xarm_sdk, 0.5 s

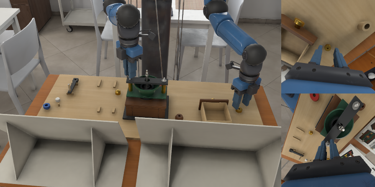R 526 -67 183, 0 0 -100, 71 70 0, 16. L 510 365 51, 0 0 -100, -50 87 1, 39. Base. Camera 1393 53 787, -78 -7 -63, -9 100 0
right.set_servo_cartesian([526.0, -67.2, 183.0, 179.8, -0.1, 134.5])
right.set_gripper_position(142)
left.set_servo_cartesian([510.5, 364.7, 50.7, 179.7, 0.0, -150.3])
left.set_gripper_position(350)
base.move(0.0, 0.0, 0.0)

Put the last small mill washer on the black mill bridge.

right.set_servo_cartesian([526.4, -66.8, 169.9, 179.8, 0.0, 134.5])
right.set_gripper_position(0)
left.set_servo_cartesian([510.4, 364.8, 50.7, 179.7, 0.0, -150.3])
